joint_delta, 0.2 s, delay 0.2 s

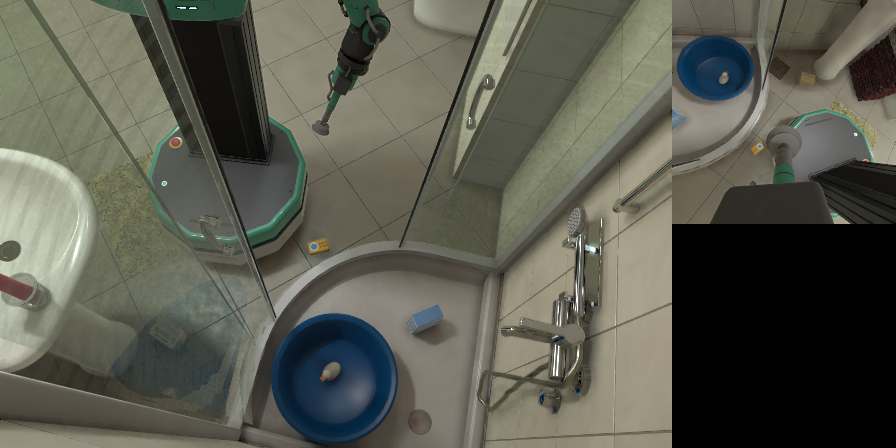R joints -89 55 35 67 -32 48 124, 170 360 816, 38 -32 -87, -19 -94 27, 40. Torso joints 834. Camera 851 455 1834, -40 -3 -92, -12 99 2

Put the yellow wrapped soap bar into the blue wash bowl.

R500494503502501502499500 T465
